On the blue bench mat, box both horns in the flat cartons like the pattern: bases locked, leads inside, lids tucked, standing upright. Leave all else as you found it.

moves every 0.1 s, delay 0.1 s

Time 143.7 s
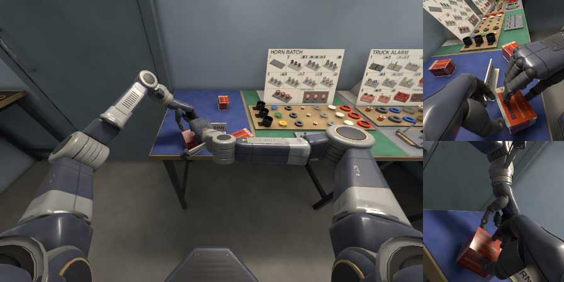C546 R484602358476585547461447575026t515518624i515575625m506544574r490540566l479539559e586567309 L478602369517593467411500455025t515481625i515425625m506457574r490459566l479461560e416572307 E500546

R500500499 L500499500
R500507499 L494498512
R500514499500499500500 L488497521
R501512499 L490493516
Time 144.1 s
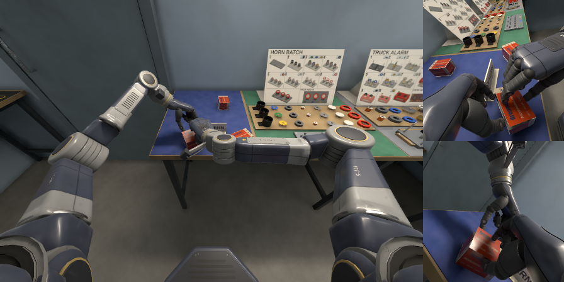C546 R484603358476585547461447575026t515518624i515575625m506544574r490540566l479539559e586567309 L477601370517593467411500454025t515481625i515425625m506457574r490459566l479461560e417571308 E500546

R501506499 L494489505
L495487498
Ri501499500 L493487495
R501495498 L493488495
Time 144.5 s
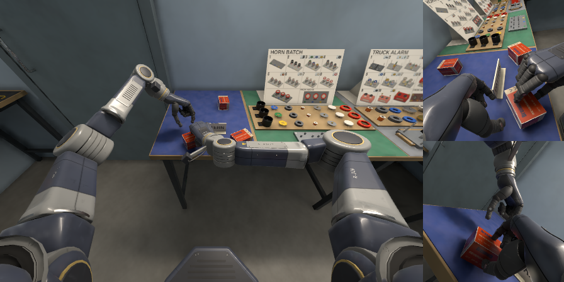C546 R484606358476585547460447575026t515518624i514576625m506544574r490540566l479539559e586570308 L473598374517593467411500454025t515481625i515425625m506457574r490459566l479461560e420567310 E500546

R502489496 L494488495
R505481494i500499500 L494487494
R507476493e506482499 L494487494
R507474492e506480499 L494487494
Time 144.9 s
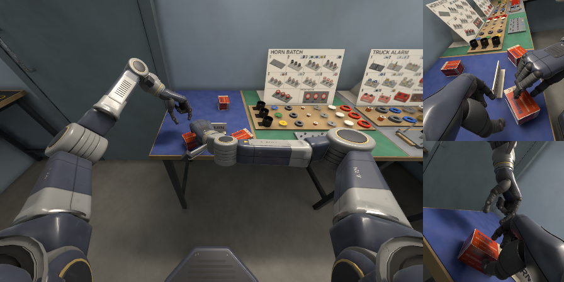C546 R485602356476585547461447575026t515519624i516575625m506544574r490540566l479539559e587568307 L470592372517593467411500454025t515481625i515425625m506457574r490459566l479461560e418566308 E500546

R507476493e506483497 L495488495e497493499
R504485496 L497492497
R501495498
hold
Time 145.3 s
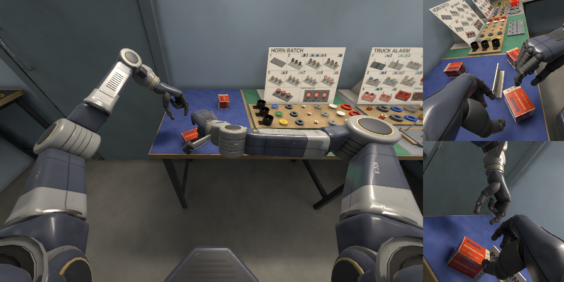C546 R488591354476585547460447575026t515519624i515575625m506544574r490540566l479539559e590558307 L468586371517593467411500454025t515481625i515425625m506457574r490459566l479461560e416562308 E500546

hold
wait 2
L501499498
hold
hold
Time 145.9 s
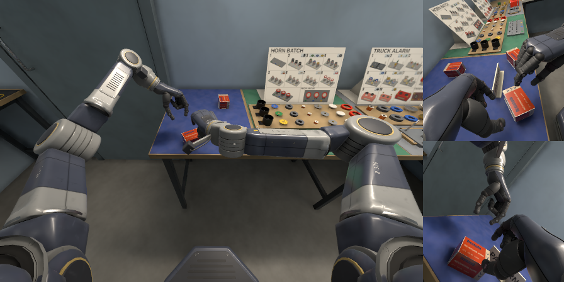C546 R488591354476585547460447575026t515519624i515575625m506544574r490540566l479539559e590558307 L468586371517593467411500454025t515481625i515425625m506457574r490459566l479461560e416562308 E500546

R504496497t500496500i500505500 L498497495t500504500i500496500
R508493494t500487500i500513500 L494493491t500513500i500488500
R513487490t500479500i500521500 L489488486t500520500i500480500
R516483487t500475500i500521500 L485484481t500525499i500477500
